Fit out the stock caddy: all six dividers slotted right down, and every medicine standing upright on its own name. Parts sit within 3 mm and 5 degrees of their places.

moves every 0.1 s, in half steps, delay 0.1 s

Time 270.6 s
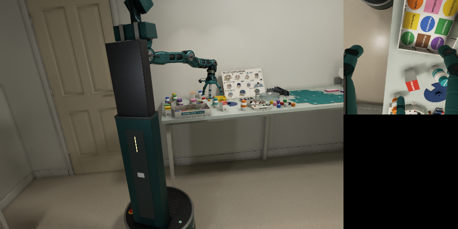C519 R572597642500600500531500595148t500416653i573542653m427542653e527519622

hold
R508504509503504494500t500506500i495497500m505497500
R519508523510512488500t500512500i490494500m510494500
R525512532515520483500t500511500i490494500m510494500
R526510536517524481500t500509500i491495500m509495500
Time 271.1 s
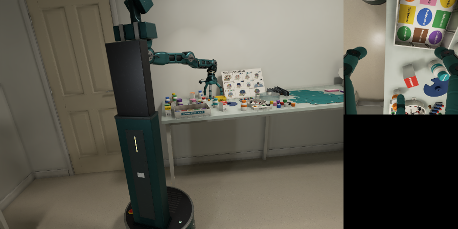C519 R575598646506600505537494593134t500425653i565538653m435538653e526521622

R525510537516526482500t500506500i491495500m509495500
R525508537517526483500t500505500i491495500m509495500
R522504535517526486500t500505500i491495500m509495500e493538493
R519490534519526488500t500507500i491495500m509495500e496538496
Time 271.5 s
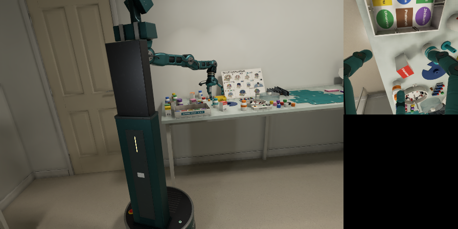C519 R580600654520597515552477582111t500433653i554531653m446531653e526525622

R513486531517526492500t500508500i490494500m510494500e493530493
R506490527517526495500t500508500i490494500m510494500e497524497
R502494526517528498500t500508500i490494500m510494500
R501494524517528498500t500508500i490494500m510494500
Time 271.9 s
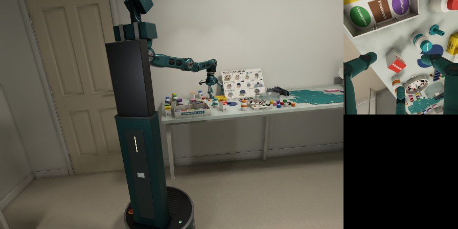C519 R583598661529593522566464566087t500443653i543525653m457525653e524532621

R497498523514528500500t500508500i489494500m511494500
R491502520513530505500t500509500i489494500m511494500
R487504518513530507500t500512500i489493500m511493500
R487506515511528509500t500512500i489493500m511493500
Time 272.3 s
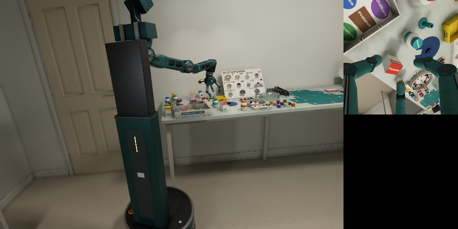C519 R582597665533591524579459546061t500454653i530517653m470517653e523535621

R487504515510528507500t500513499i488493499m512493499
R488502517510528507500t500513499i488493499m512493499
R487502515511528509500t500513500i495497500m505497500
R484502512508528512500t500512500i496497500m504497500
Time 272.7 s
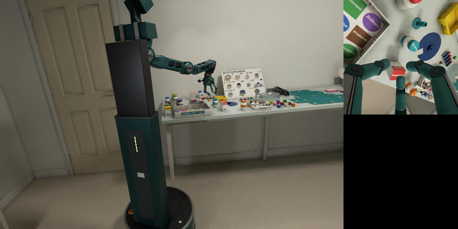C519 R579598669533592524589462525029t500470652i516510652m484510652e523538620

R481504509507530513500t500512500i497498500m503498500
R483502511507530513500t500503499i494497498m506497498
R480504508507528513500t500511495i482490491m518490491
R479504507504528513500t500504500i499500500m501500500
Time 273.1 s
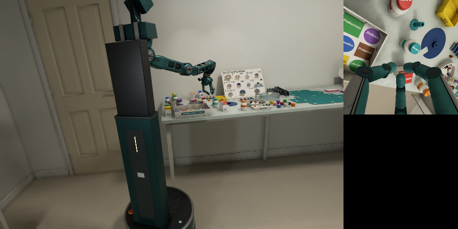C519 R575599671529593521595470503013t500482652i511507652m489507652e522540620

R477504505502530514500t500508497i493496496m507496496
R479500507501530516500t500496503i506503503m494503503
R479502504501530516500t500498502
R480502502501530516500
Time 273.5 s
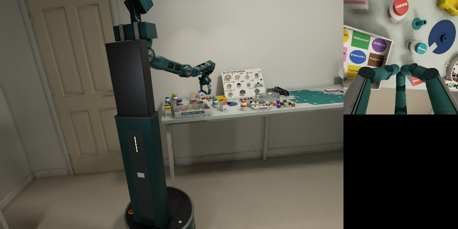C519 R570599672523596517596480481006t500486651i509505651m491505651e521543619

R479504501500530517500
R482502501498532516500
R482502501497532514500
R482502501497530514500
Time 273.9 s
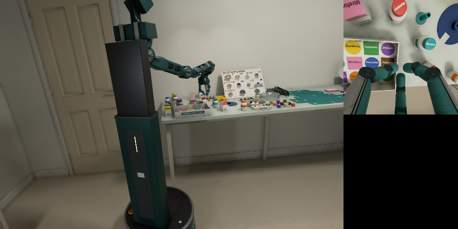C519 R565600672515598511591491459012t500486652i512507652m488507652e520545619

R483502500497530514500
R484502498495532513500
R489504500496532510500
R490504501497530508500
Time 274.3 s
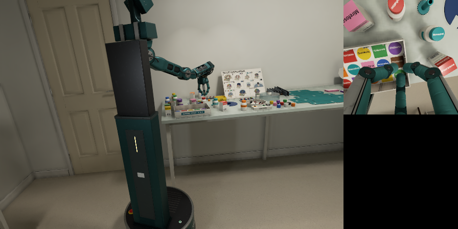C519 R562600672507600505579497439012t500486652i512507652m488507652e519547618

R493504501497532508500
R496502501497532508500
R500504503497532506500
R504504504498532504500
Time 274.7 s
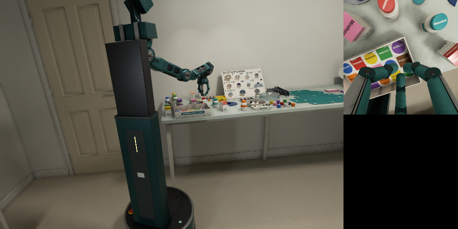C519 R560601672502600501562500422012t500486652i512507652m488507652e518550618

R507504504499530501500
R510504504500530500500
R507504504500528500500
R504504502500524500500
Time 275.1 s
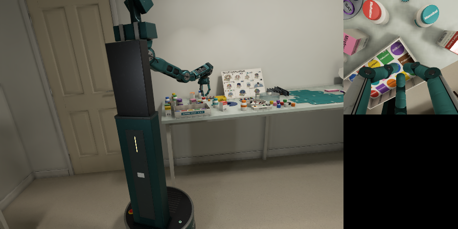C519 R562602673500600500543500409012t500486652i512507652m488507652e517552617

R501502499500514500500
hold
hold
R500500500500500500500
B500500498
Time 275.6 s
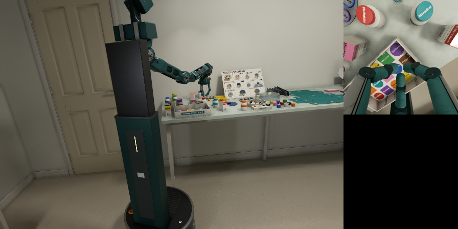C519 R562603673500600500534500406012t500486652i512507652m488507652e516554616

B500500494
B500500489
B501500483
B501500477
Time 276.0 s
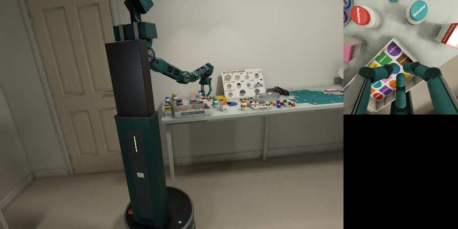C519 R565603670500600500532500405012t500486652i512507652m488507652e517554615

R501500499 B501500471
B501500466
R501500499 B501500460
B501500455
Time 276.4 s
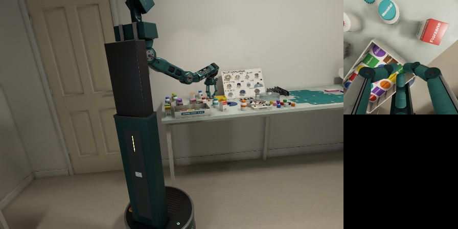C519 R575603660500600500524500403012t500486652i512507652m488507652e522554610

B502500451
B502500447
R501500499 B502500442
B502500438
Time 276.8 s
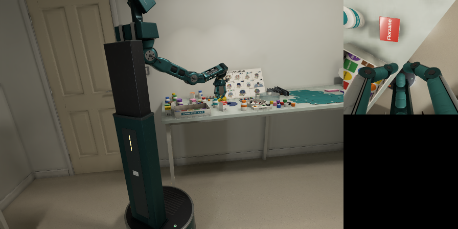C519 R590603640500600500508500400012t500486652i512507652m488507652e530554600

B502500434
B502500430
B502500427
B503500424
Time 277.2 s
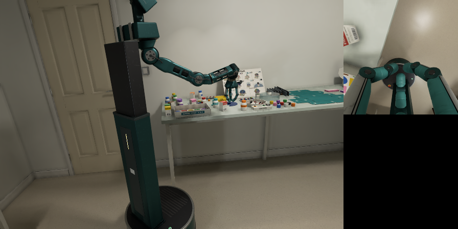C519 R606603611500600500488500401012t500486652i512507652m488507652e538553584

B503500422
B503500419
B502500417
B502500415
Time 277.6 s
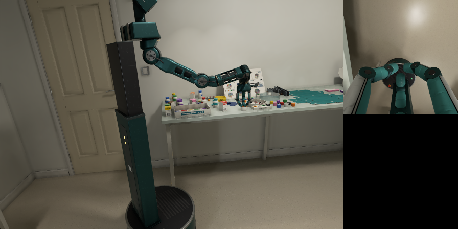C519 R616603574500600500465500406012t500486652i512507652m488507652e544553564

R499498499500502500500 B503500414
B503500414
R500500500500500500500 B503500414
B503500413
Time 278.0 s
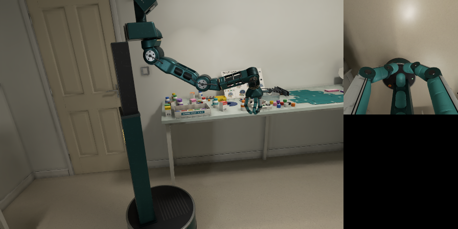C519 R616603532500600500442500419012t500486652i512507652m488507652e544554541

B503500413
B503500414
B503500415
B503500417
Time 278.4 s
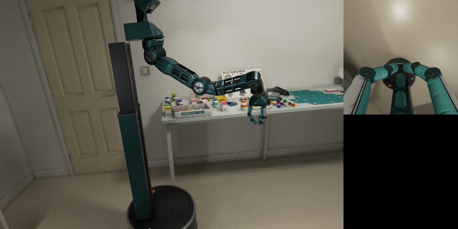C519 R606603492500600500423500436012t500486652i512507652m488507652e538553519

B502500419
B502500421
B503500424
B503500428
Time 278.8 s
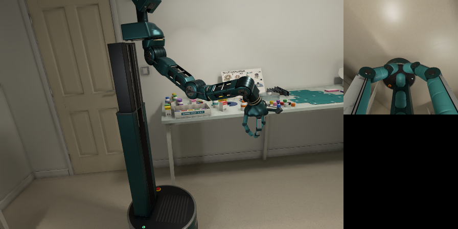C519 R587603458500600500410500457012t500486652i512507652m488507652e528553500

B502500430
B502500434
B502500439
R501500501 B502500442
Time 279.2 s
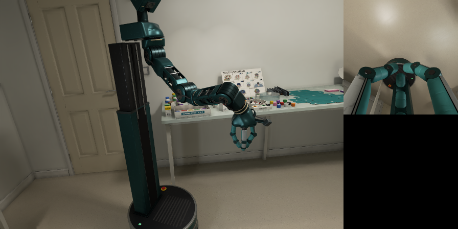C519 R565603433500600500403500476012t500486652i512507652m488507652e515553486

R501500501 B502500447
B502500451
R501500501 B502500457
B501500461
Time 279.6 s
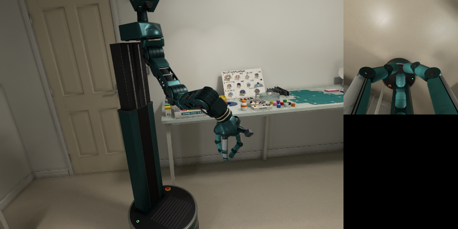C519 R545603417500600500400500492012t500486652i512507652m488507652e504553477

B501500467
B501500472
R501500501 B501500478
B501500483
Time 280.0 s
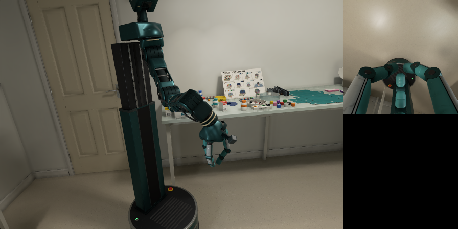C519 R532603410500600500400500501012t500486652i512507652m488507652e496554473

R504500502 B500500489
hold
hold
hold
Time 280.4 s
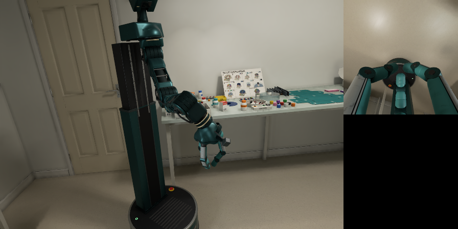C519 R528603408500600500400500504012t500486652i512507652m488507652e493554472

hold
hold
hold
hold
hold
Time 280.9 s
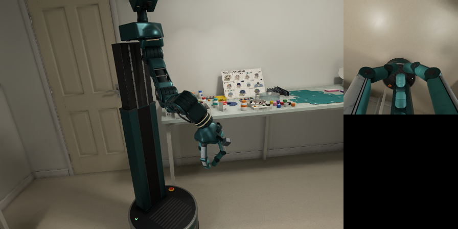C519 R528603408500600500400500504012t500486652i512507652m488507652e493554472

B503500503
B507500507
B512500513
B516500518
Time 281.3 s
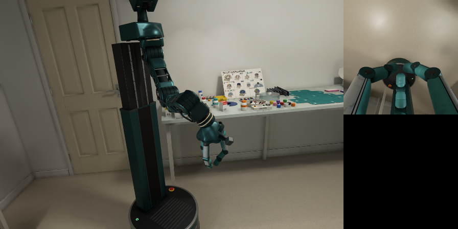C519 R531602408500600500400500503012t500486652i512507652m488507652e495554471

B521500522
B525501526
R503500500 B529501531
B533501535
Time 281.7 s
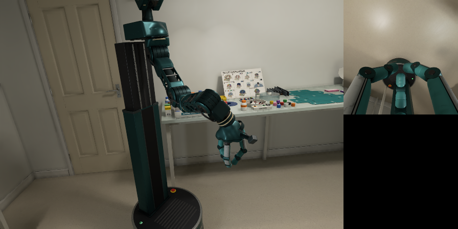C519 R550603408500600500400500495012t500486652i512507652m488507652e507554468

B537501538
R503502500 B541502544
B545502549
R504502502 B548502551
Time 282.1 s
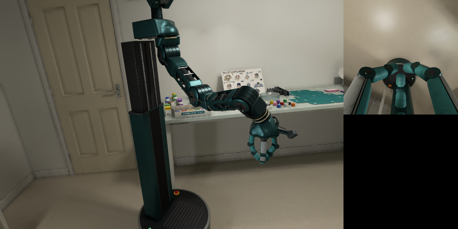C519 R581603410500600500402500483012t500486652i512507652m488507652e530554465

B552502554
B555503559
B558503563
R503500503 B561504565
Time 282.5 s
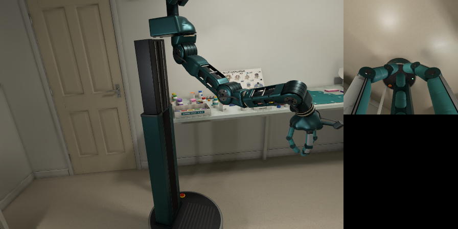C519 R622603420500600500406500466012t500486652i512507652m488507652e562554465

B564504568
R503500503 B566505570
B568505572
B569505573
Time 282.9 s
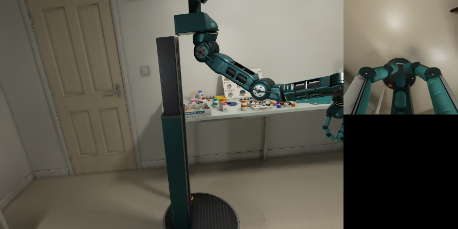C519 R671603441500600500415500447012t500486652i512507653m488507652e601554473

B571505575
B572506576
B573506578
B575506578
